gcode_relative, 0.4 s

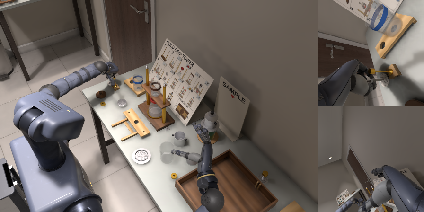R 469 -97 417, -24 97 -5, 87 24 43, 96, tips 15 -12 123, 21 106 124, 4 106 125, -13 107 122, -28 104 102. L 516 727 59, -10 47 -88, -98 -22 0, 1, tips 15 -35 124, 16 -59 125, 6 -44 72, -10 -40 64, -21 -39 58. Base. Camera 70 -591 1251, 35 59 -73, 86 -51 0

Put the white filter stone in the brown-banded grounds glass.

T2 G91 G1 X5.2 Y-1.3 Z27.1 A-0.1 B0.0 C-0.9 S0.0
T2 M100 (index) 0.1 1.0 0.4
T2 M100 (middle) 0.1 -0.3 -3.9
T2 M100 (ring) 0.1 0.1 -3.5
T2 M100 (little) -0.3 -0.1 -2.9
